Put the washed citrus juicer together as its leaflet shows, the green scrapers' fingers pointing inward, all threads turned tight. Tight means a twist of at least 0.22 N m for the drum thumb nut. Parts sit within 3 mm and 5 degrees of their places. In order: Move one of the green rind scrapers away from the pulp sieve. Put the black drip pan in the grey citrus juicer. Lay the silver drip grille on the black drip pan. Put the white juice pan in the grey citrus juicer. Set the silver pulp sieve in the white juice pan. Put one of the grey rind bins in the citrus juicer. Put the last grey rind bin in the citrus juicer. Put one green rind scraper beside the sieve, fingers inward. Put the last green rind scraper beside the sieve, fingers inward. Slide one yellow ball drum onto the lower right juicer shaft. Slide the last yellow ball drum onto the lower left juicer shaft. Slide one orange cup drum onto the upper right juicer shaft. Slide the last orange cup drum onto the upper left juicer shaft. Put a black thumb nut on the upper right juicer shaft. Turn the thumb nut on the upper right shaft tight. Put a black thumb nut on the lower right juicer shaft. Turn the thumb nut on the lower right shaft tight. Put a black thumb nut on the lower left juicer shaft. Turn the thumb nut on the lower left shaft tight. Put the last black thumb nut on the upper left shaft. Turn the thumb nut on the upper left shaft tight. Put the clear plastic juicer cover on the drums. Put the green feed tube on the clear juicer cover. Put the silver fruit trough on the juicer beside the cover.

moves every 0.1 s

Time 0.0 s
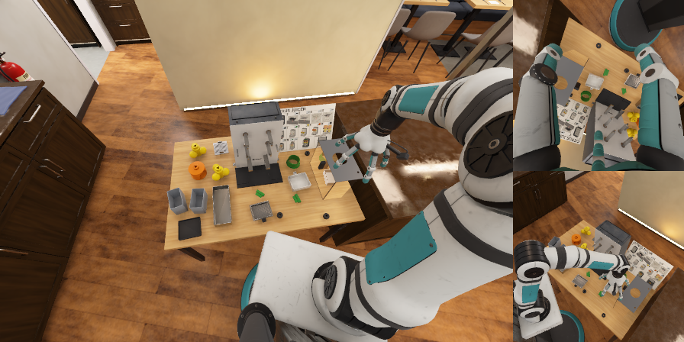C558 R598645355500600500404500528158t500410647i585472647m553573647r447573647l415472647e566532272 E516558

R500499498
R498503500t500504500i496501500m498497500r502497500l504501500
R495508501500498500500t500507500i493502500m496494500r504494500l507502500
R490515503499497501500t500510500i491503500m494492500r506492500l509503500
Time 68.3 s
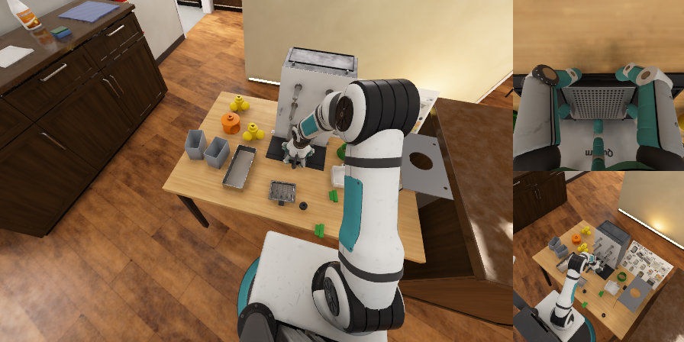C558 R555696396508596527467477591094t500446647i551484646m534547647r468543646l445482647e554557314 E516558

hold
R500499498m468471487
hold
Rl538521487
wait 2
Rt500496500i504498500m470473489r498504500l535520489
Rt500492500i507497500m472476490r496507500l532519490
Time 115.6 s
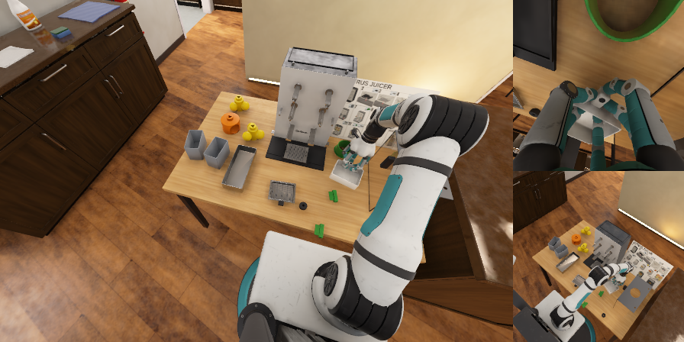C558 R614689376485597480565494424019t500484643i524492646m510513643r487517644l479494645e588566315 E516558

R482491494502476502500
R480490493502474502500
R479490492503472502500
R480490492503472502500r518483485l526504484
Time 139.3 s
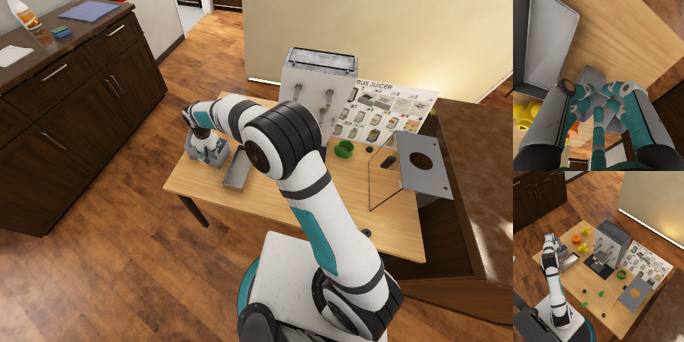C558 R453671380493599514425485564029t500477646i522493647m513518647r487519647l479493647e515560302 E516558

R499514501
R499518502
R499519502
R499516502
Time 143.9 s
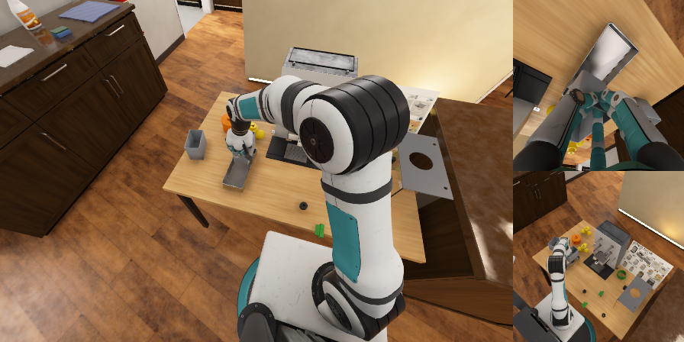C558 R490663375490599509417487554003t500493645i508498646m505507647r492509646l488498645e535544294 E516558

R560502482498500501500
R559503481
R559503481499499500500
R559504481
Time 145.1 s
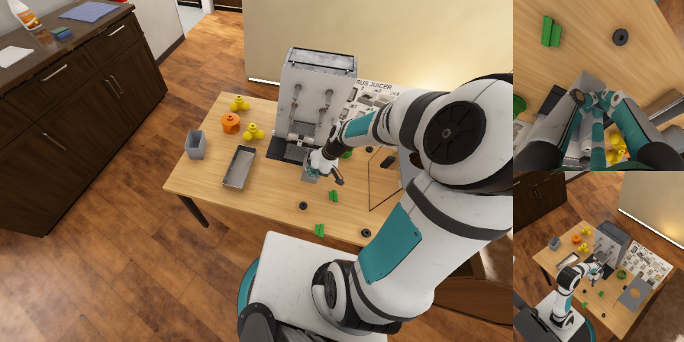C558 R566671355489599509416486553003t500493645i508498646m505507647r492509646l488498645e563534281 E516558

R530505520
R521504528502500499500
R514503532
R510503534501500499500
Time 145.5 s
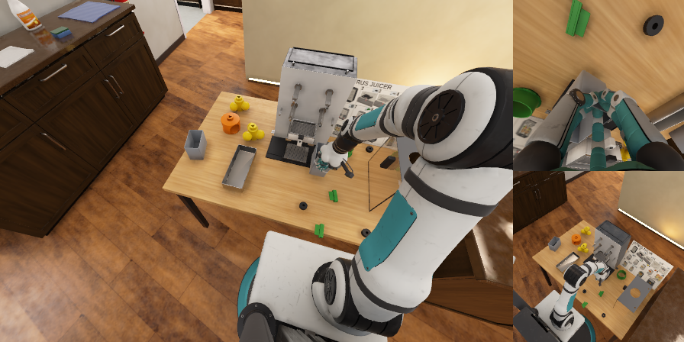C558 R575673364489599511416485553003t500493645i508498646m505507647r492509646l488498645e567539290 E516558

R508503534
R507503531
R507502526
R506501519
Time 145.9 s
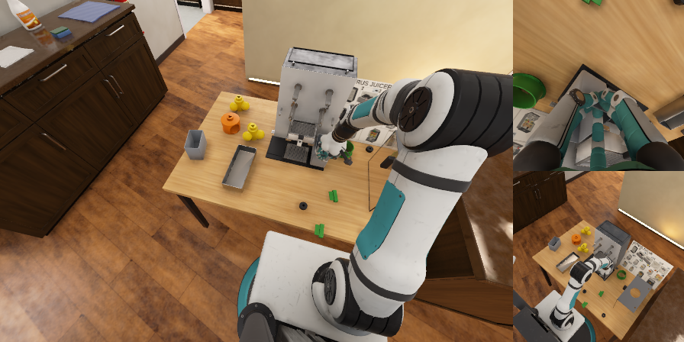C558 R579676380490599511416486553003t500493645i508498646m505507647r492509646l488498645e569545299 E516558

R504500513
R502499506
R501499501
hold
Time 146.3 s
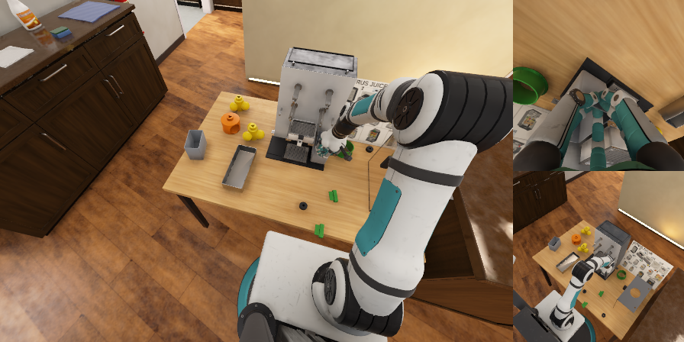C558 R580676384490599511416486553003t500493645i508498646m505507647r492509646l488498645e570547302 E516558

hold
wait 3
R500499501
R500500503
R500502504
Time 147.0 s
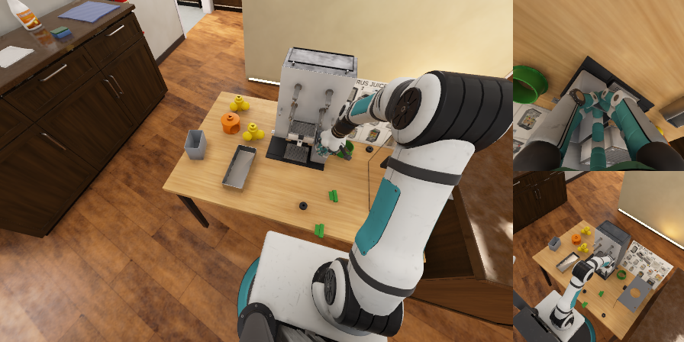C558 R580676385490599511416485553003t500493645i508498646m505507647r492509646l488498645e570547303 E516558

R500504503
R500505502
R500505502
R500505501
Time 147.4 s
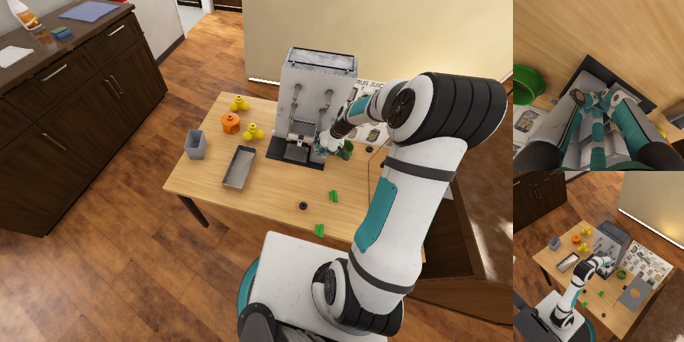C558 R580679387490599511416485553003t500493645i508498646m505507647r492509646l488498645e570549305 E516558

R501505500
R501503499
hold
hold
R500499499
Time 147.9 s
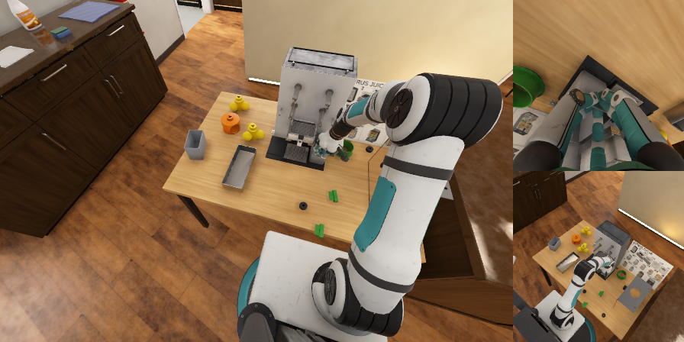C558 R580681387490599511416485553003t500493645i508498646m505507647r492509646l488498645e570550306 E516558

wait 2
Rt500522484m480472471
Rt500514489i478506480m486480479r516481482l522506483
Rt500498497i497500493m498496492r505496494l505500495
Rt500487501i511496500m507509499r496507500l493496501
R501499499500500500500t500485502i512496501m508510501r495509501l491496502
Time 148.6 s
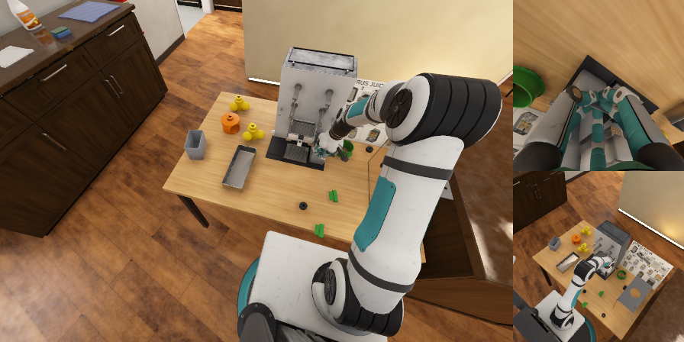C558 R580681387490599511416485553006t500491644i510497645m506508645r491510645l487497645e570550306 E516558

Rt500485503r496510502l491496502
Rt500492501r497506501
Rt500499500m501502500r499501500l498499500
Rt500502500r500499500
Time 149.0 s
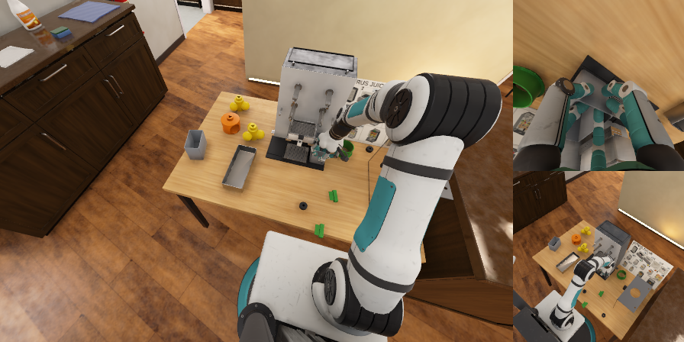C558 R580681387490599511416486553030t500475646i520494646m513517647r486519646l478493646e570550306 E516558

Rt500503500l501500500
hold
hold
hold
R500496499
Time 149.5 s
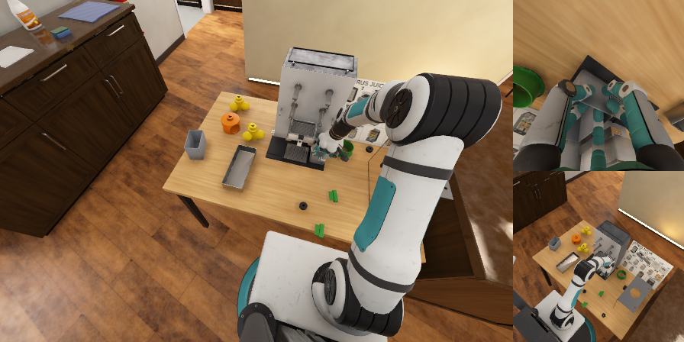C558 R580681387490599511416486553028t500478646i521493646m513517646r487518646l479493646e570550306 E516558

R500493498
R500489497
R500486495
R499485489
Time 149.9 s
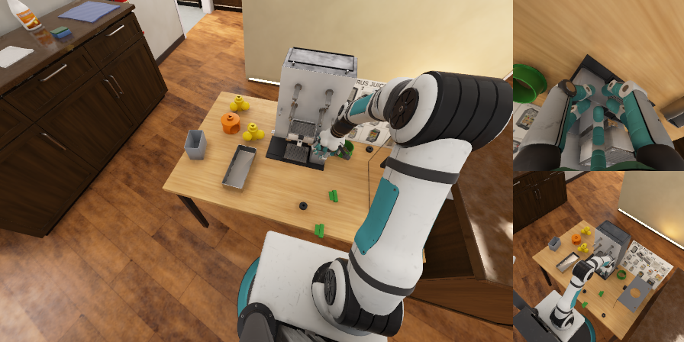C558 R580676385490599511416486553028t500478646i521493646m513517646r487518646l479493646e570548303 E516558

R497484483
R495486477
R494489474
R495493477
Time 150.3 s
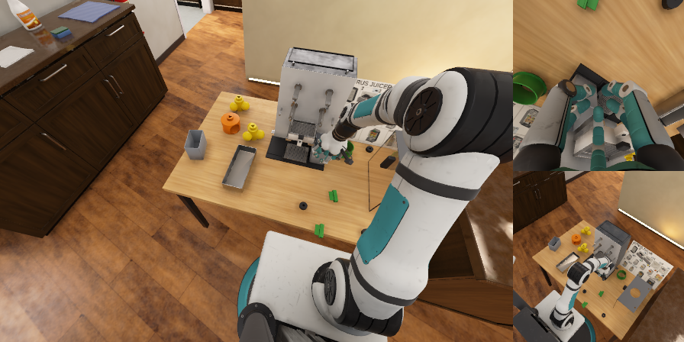C558 R577671376490599512416485553028t500478646i521493646m513517646r487518646l479493647e568542295 E516558

R497496482
R499498490
R500498496
hold
hold
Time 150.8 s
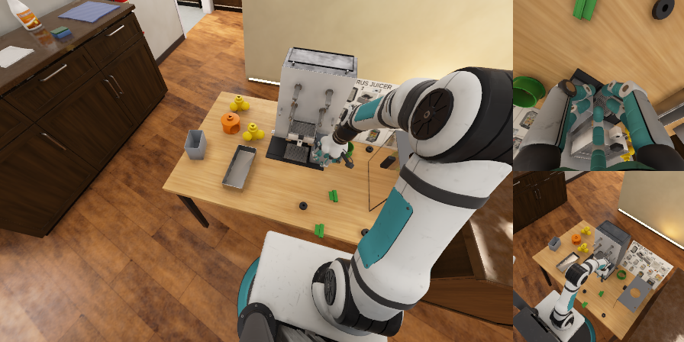C558 R576670372490599511416486553028t500478646i521493646m513517646r487518646l479493647e567540291 E516558

hold
B498504500
B496510500
B493517500
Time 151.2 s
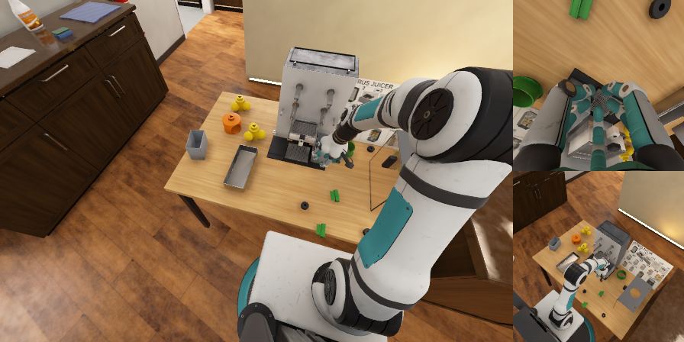C558 R576670372490599511416485553028t500478646i521493646m513517646r487518646l479493647e567540291 E516558

B490524500
B487530500
B484536500
B482541499
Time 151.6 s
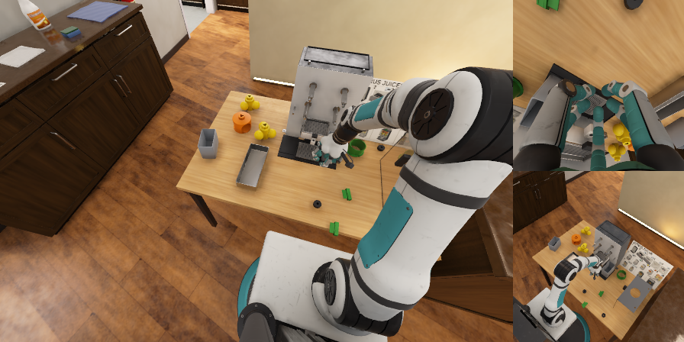C558 R576670372490599511416485553028t500478646i521493646m513517646r487518646l479493647e569540291 E516558

B481545499
B480548500
B478551500
B477552499
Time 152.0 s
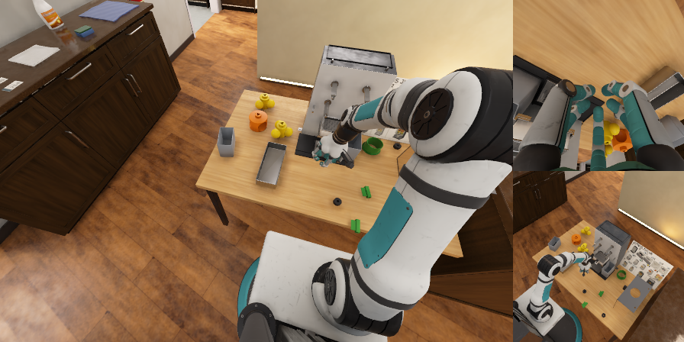C558 R576670372490599511416485553028t500478646i521493646m513517646r487518646l479493647e566540291 E516558

B477553499
B478553500
B478551500
B479548500
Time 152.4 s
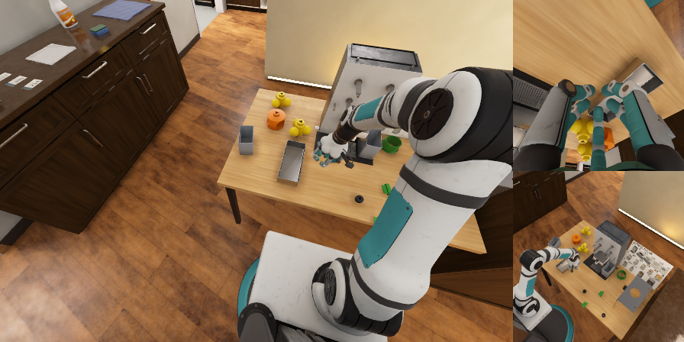C558 R577670372490599511416486553028t500478646i521493646m513517646r487518646l479493647e570540292 E516558

B481545500
B483541500
B484537499
B486531499
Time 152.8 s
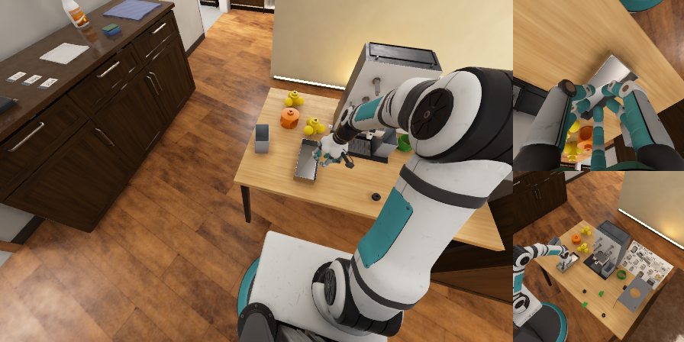C558 R577670372490599511416486553028t500478646i521493646m513517646r487518646l479493647e569540292 E516558

B489525500
B493518500
B496511500
hold
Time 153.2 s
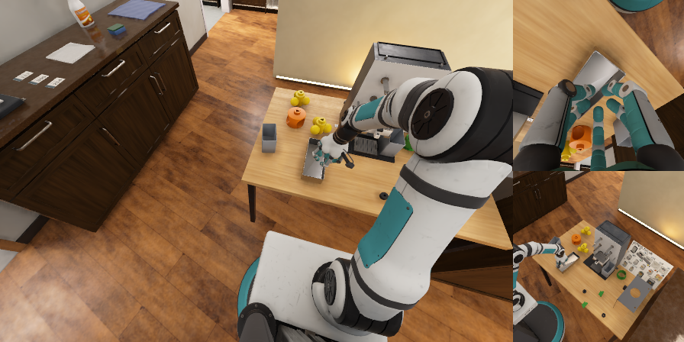C558 R577670372490599511416486553028t500478646i521493646m513517646r487518646l479493647e568540291 E516558

hold
hold
hold
hold
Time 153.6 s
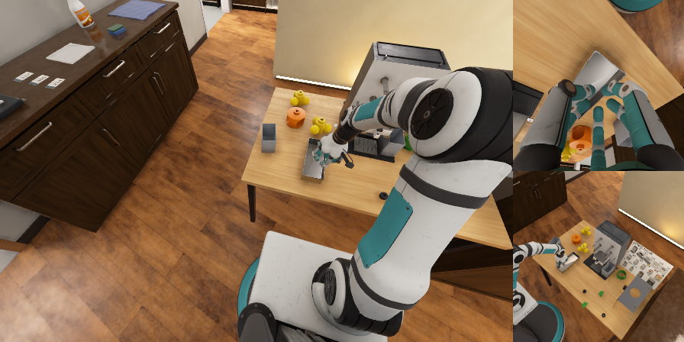C558 R576670372490599511416486553028t500478646i521493646m513517646r487518646l479493647e567540291 E516558

R493499504500499500500
R485499509499498499500
R475500515498497498500
R466499521498495497500
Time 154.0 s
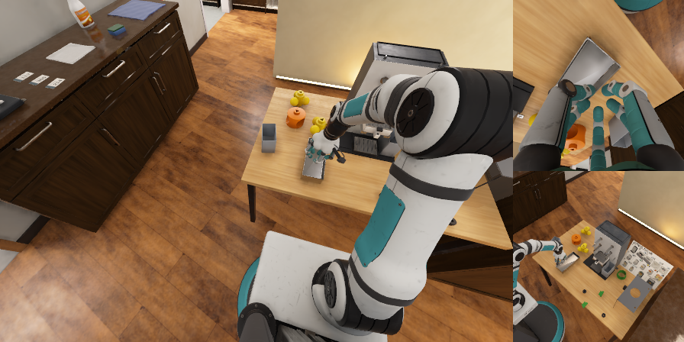C558 R570670377491599509415488550028t500478646i521493646m513517646r487518646l479493647e564541295 E516558

R459499525498495496500
R454499526498495496500
R451499526499494495500
R450499526500494494500
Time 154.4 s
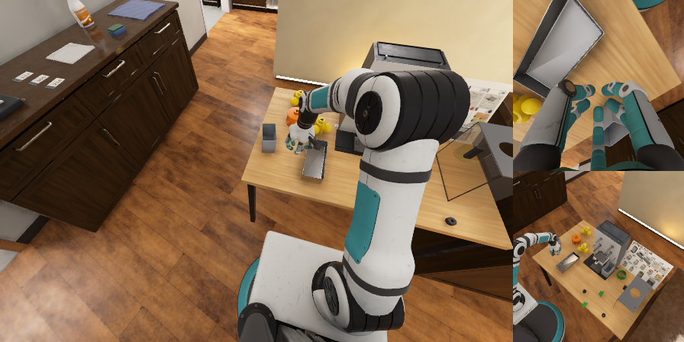C558 R547670390499600505409497542028t500478646i521493646m513517646r487518646l479493647e555547303 E516558

R449499525501495494500
R450498523502495494500
R455498520502495494500
R461498517503496495500
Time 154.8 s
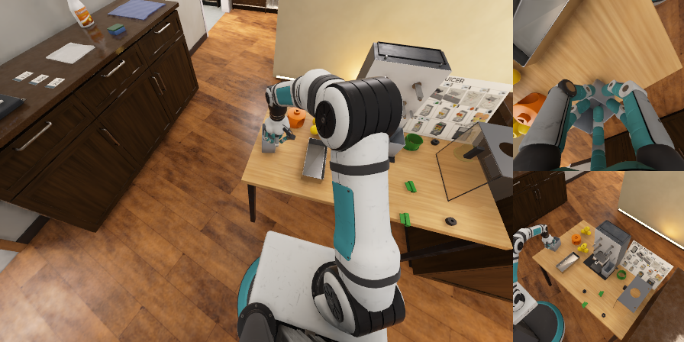C558 R526670400509599507407506535028t500478646i521493646m513517646r487518646l479493647e544554310 E516558

R470498512503497496500
R479498508502498497500
R490499503
R498499500
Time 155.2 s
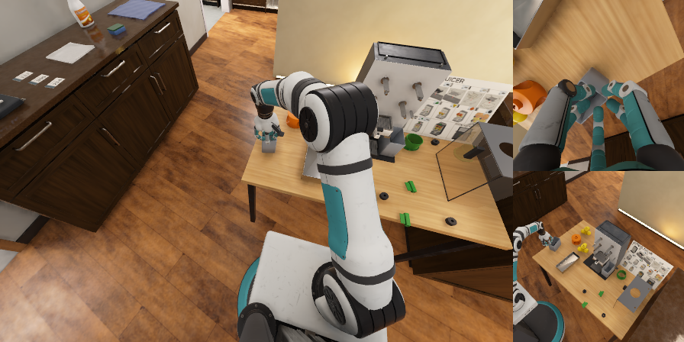C558 R519670403513599510406509533028t500478646i521493646m513517646r487518646l479493647e538558312 E516558

hold
hold
hold
R501504500
R502509500
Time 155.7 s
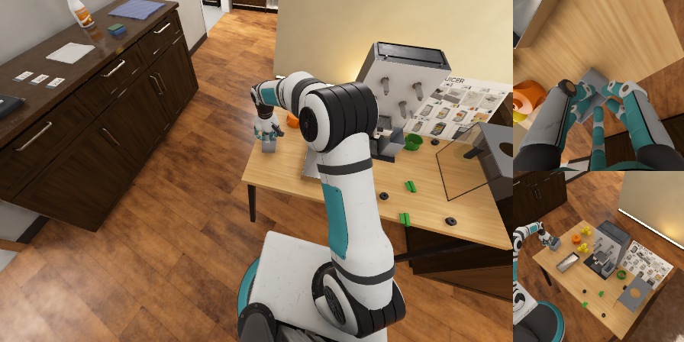C558 R519670404512599510406508533028t500478646i521493646m513517646r487518646l479493647e538558313 E516558

R503514501501500500500
R504518501
R503518501
R503516501
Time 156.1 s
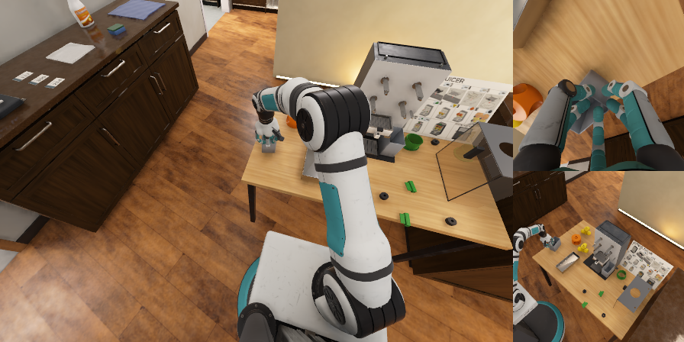C558 R520678404512599510406508533028t500478646i521493646m513517646r487518646l479493647e538561315 E516558

R503511500
R502506499
R501502499
hold
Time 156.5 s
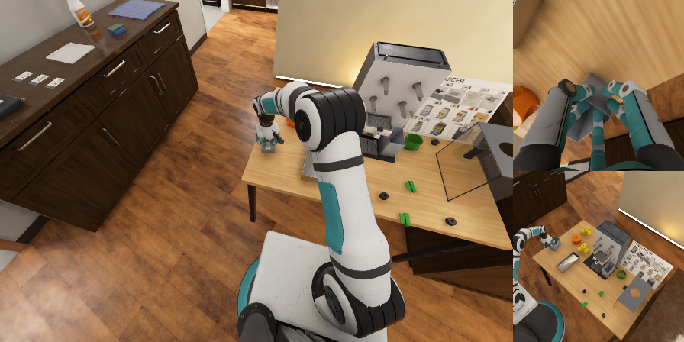C558 R520682405512599511406508533028t500478646i521493646m513517646r487517646l479493647e538563317 E516558

hold
Rt500501500i499500500m499499500r501499500l501501500
Rt500505500i495501500m497496500r503497500l505502500
hold
Rt500505500i495502500m497496500r503496500l505501500
Rt500505500i495502500m497496500r503496500l505501500
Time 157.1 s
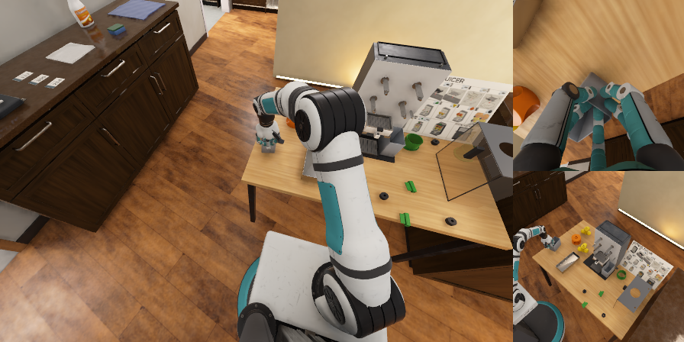C558 R520682405512599511406508533019t500483646i516494647m510514647r489515647l483495647e538563317 E516558

Rt500505500i495502500m497496500r503496500l505501500
Rt500505500i495502500m497496500r503496500l505502500
Rt500505500i495502500m497495500r500500499l500500499
Rt500506499i494502499m496495499r500500499
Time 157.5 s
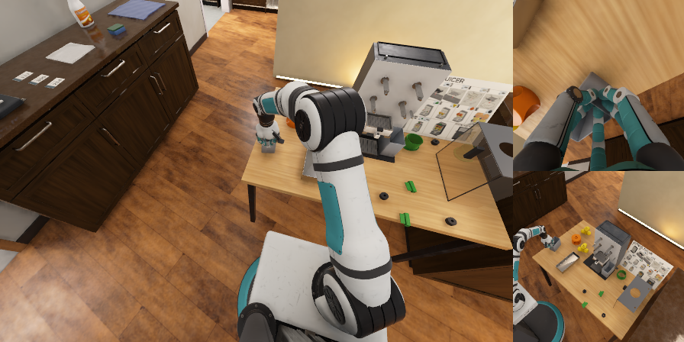C558 R520682405512599511406508533012t500487647i512496647m508510648r491512648l485496648e538563317 E516558

Rt500506499i493502500m496494499
Rt500507499i492502501m495493501
Rt500503498i492502500r502498499l503500499
Rt500511492i483505487m490486487r510488491l515504491
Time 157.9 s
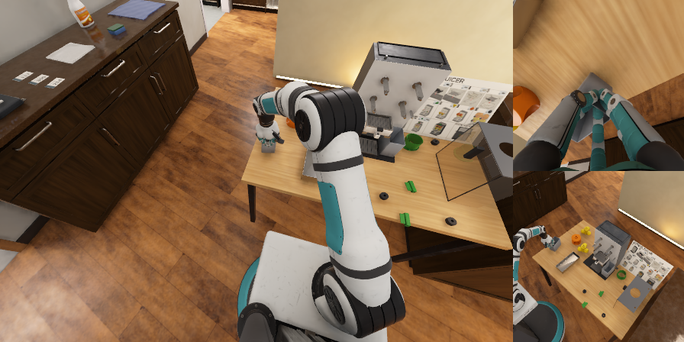C558 R520682405512599511406508533009t500490649i510497651m506509651r489513647l484495647e538563317 E516558

Rt500520485i471509473m483475473r517478481l527508481
Rt500526480i465511464m479470463r521473473l533510473
R501496499t500524482i467510468m480471467r520474475l531509475
R501493499t500518488i474508478m484476478r516481484l524507484
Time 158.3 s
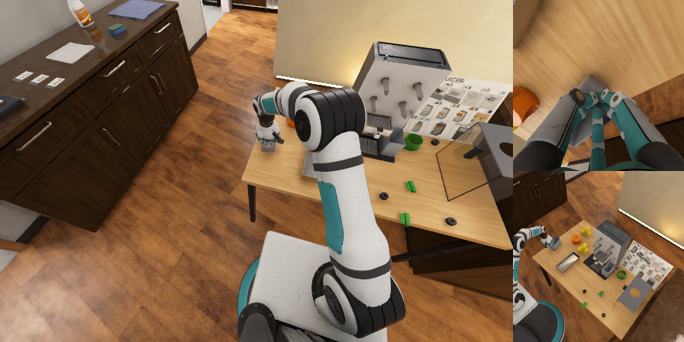C558 R520682405512599510406508533003t500493645i507499647m504508647r491510644l488497644e538563317 E516558

R500490499t500516490i476507481m486478481r514483486l521506486
R500487499
R500483499
R501482499t500519487i472508477m483476477r516480482l525507482
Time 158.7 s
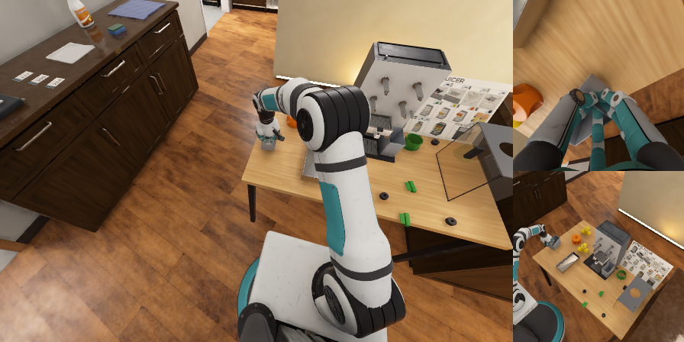C558 R520677405512599510406508533004t500492646i508498647m505508647r491510645l488497645e538561315 E516558

R501485498t500521485i470509474m482473473r518478479l527507479
R501488498t500523483i467510470m480471470r520475476l530508476
hold
R500497499
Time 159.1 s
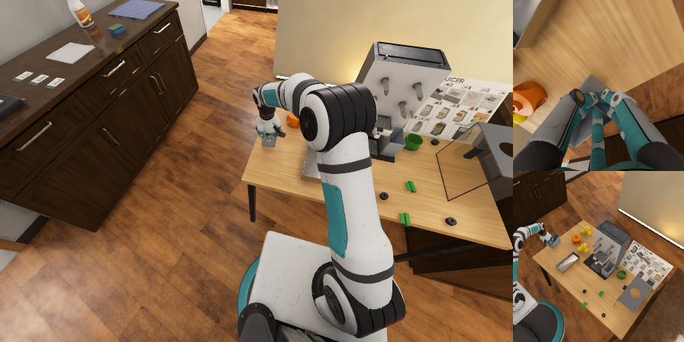C558 R520672405512599511406508533003t500493645i508499647m505508647r491509645l488497645e539559313 E516558

hold
hold
R510497497
R520495495500501500500
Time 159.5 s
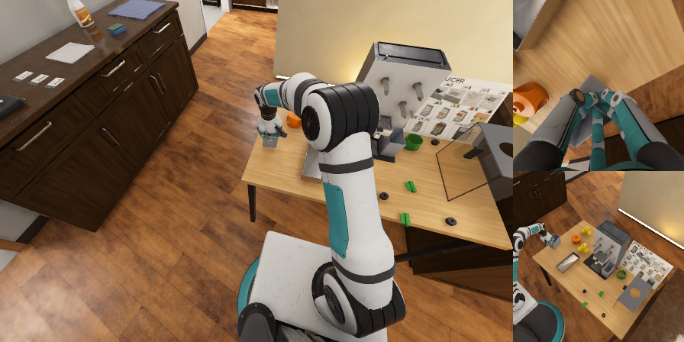C558 R523672404512599510406508534003t500493645i508499647m505508647r491509645l488497645e540558313 E516558

R532492491499502500500
R541490488499503500500
R550489486499503499500
R555489484499503499500
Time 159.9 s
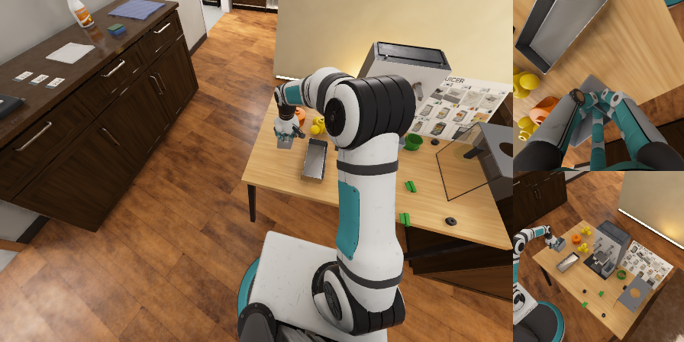C558 R542668399513599508408509537003t500493645i508499647m505508647r492509645l488497644e547553309 E516558

R556489482499504500500
R556488481499504499500
R557489481500504499500
R557491481500504499500
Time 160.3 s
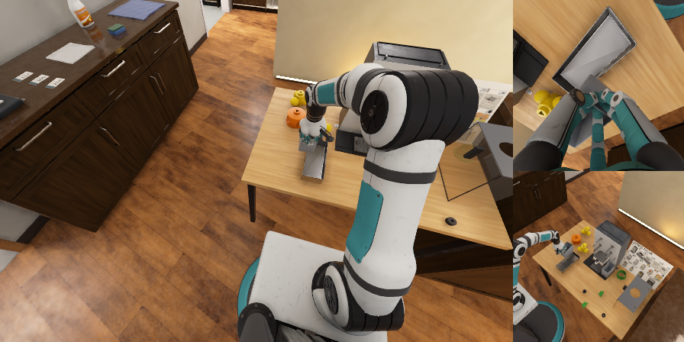C558 R567664391514599506410510543003t500493645i508499647m505508647r492509645l488497644e557546302 E516558

R556493480499505499500
R556497481499505499500
R555503483499504499500
R553509486499504499500
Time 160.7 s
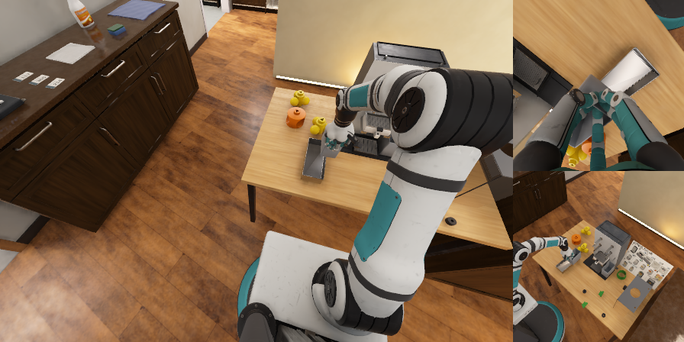C558 R592664383515599504413511549003t500493645i508499647m505508647r492509645l488497644e566544299 E516558

R549514493500504500500
R544516502
R536514513500501500500
R527511521
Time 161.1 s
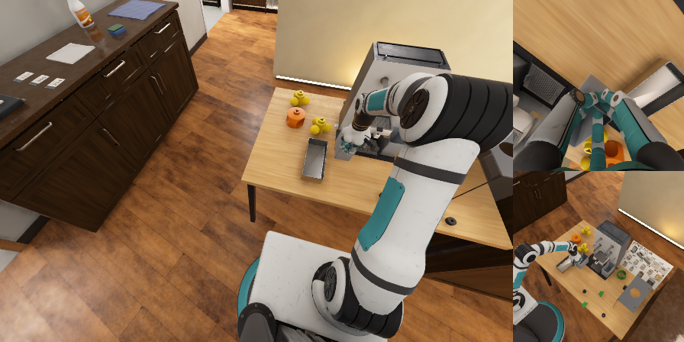C558 R608671385514599502415511551003t500493645i508499647m505508647r492509645l488497644e575550304 E516558

R520507527501500500500
R515505531
R512503532501500500500
R511503531
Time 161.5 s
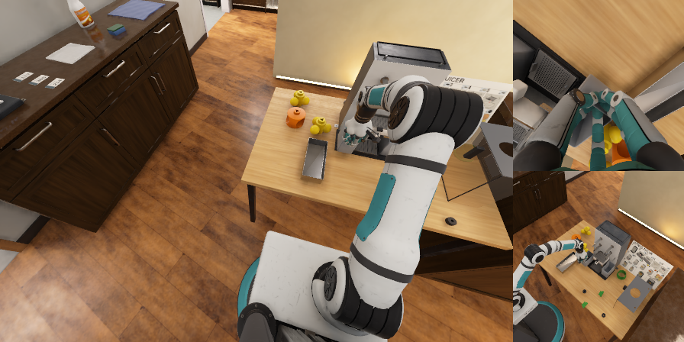C558 R616674398513599502415510551003t500493645i508499647m505508647r492509645l488497644e579560313 E516558

R510502528
R509502524
R507501518
R505501512
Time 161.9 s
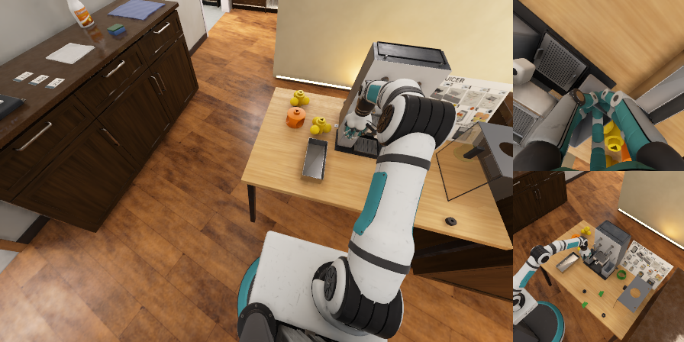C558 R620676410513599502415510551003t500493645i508499647m505508647r492509645l488497644e582570320 E516558

R502499506
hold
hold
hold
hold
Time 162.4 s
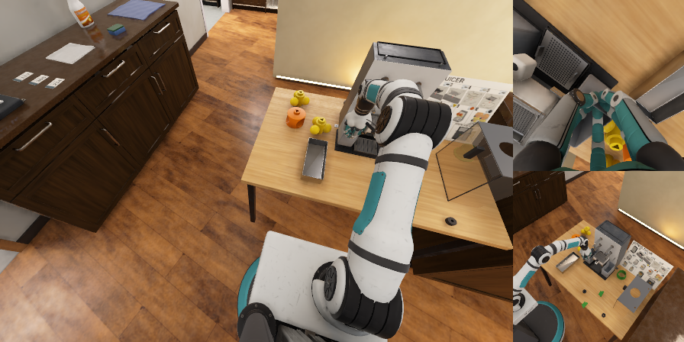C558 R620676411513599503415510551003t500493645i508499647m505508647r492509645l488497644e582571321 E516558

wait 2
R502500500
R503501502
R503503503500501500500
R503505502
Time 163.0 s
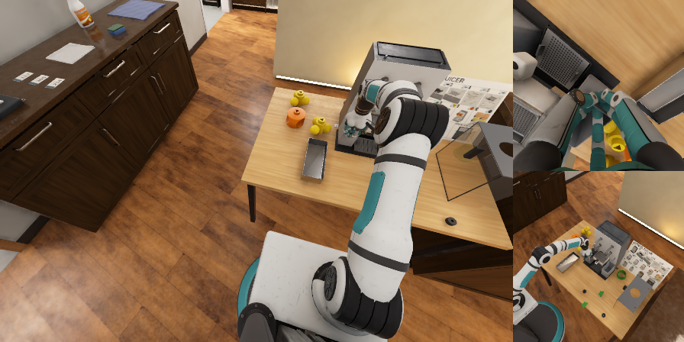C558 R621677413513599503415510552003t500493645i508499647m505508647r492509645l488497644e582573322 E516558

R503506502
R502505501
R501505500
R501504499500501500500
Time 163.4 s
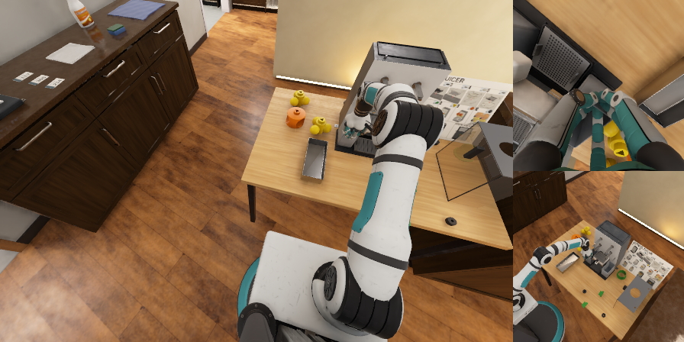C558 R621680413513599502415510552003t500493645i508499647m505508647r492509645l488497644e583576323 E516558

R501503499
R500501499
hold
hold
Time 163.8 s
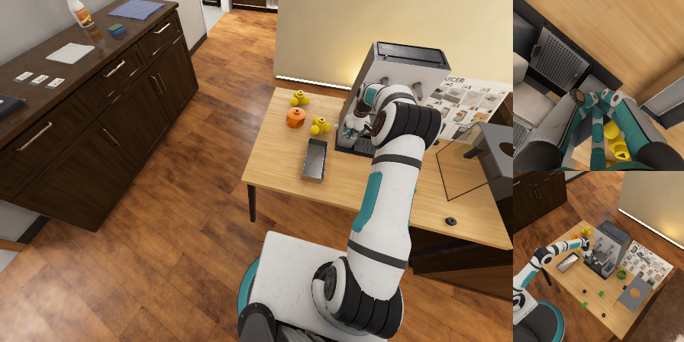C558 R622681413513599502416510553003t500493645i508498647m505508647r492509645l488497644e583577324 E516558

hold
R500500499t500520486i471509475m482474474r517478480l526507480
Rt500507494i486504488m492487487r509489491l514503491
Rt500491500i506497498m504504497r499503500l497498500
Rt500487501i513495500m508510500r496508502l491496502
Rt500485502r495509502l491496502
